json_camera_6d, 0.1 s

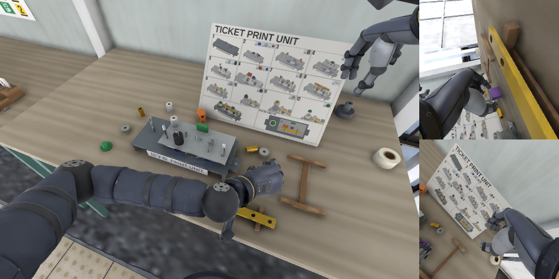R 288 -117 403, 0 64 77, 9 -77 64, 36, tips 15 21 125, 23 72 125, 6 73 125, -10 40 66, -21 39 59. L 148 86 568, 13 -30 95, -99 -8 11, 23, tips 15 -21 125, 15 -73 126, 7 -44 74, -10 -41 66, -22 -39 60. Base. Head 0 50. Camera 1374, -1 -64 -77
{"right": {"position": [0.288, -0.117, 0.403], "rotation": [-0.996, -0.063, 0.058, 0.085, -0.768, 0.635], "gripper": 0.036, "thumb": [0.015, 0.021, 0.125], "index": [0.023, 0.072, 0.125], "middle": [0.006, 0.073, 0.125], "ring": [-0.010, 0.040, 0.066], "little": [-0.021, 0.039, 0.059]}, "left": {"position": [0.148, 0.086, 0.568], "rotation": [-0.048, 0.950, 0.308, -0.991, -0.084, 0.106], "gripper": 0.023, "thumb": [0.015, -0.021, 0.125], "index": [0.015, -0.073, 0.126], "middle": [0.007, -0.044, 0.074], "ring": [-0.010, -0.041, 0.066], "little": [-0.022, -0.039, 0.060]}, "base": [0.000, 0.000, 0.000], "head": [0.000, 0.873]}

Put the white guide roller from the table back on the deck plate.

{"right": {"position": [0.288, -0.117, 0.403], "rotation": [-0.996, -0.063, 0.057, 0.085, -0.767, 0.635], "gripper": 0.037, "thumb": [0.015, 0.021, 0.124], "index": [0.023, 0.072, 0.125], "middle": [0.006, 0.073, 0.125], "ring": [-0.010, 0.040, 0.066], "little": [-0.021, 0.039, 0.059]}, "left": {"position": [0.148, 0.072, 0.551], "rotation": [-0.048, 0.951, 0.307, -0.991, -0.084, 0.104], "gripper": 0.023, "thumb": [0.015, -0.020, 0.125], "index": [0.015, -0.073, 0.126], "middle": [0.007, -0.044, 0.074], "ring": [-0.010, -0.041, 0.066], "little": [-0.021, -0.039, 0.059]}, "base": [0.000, 0.000, 0.000], "head": [0.000, 0.873]}
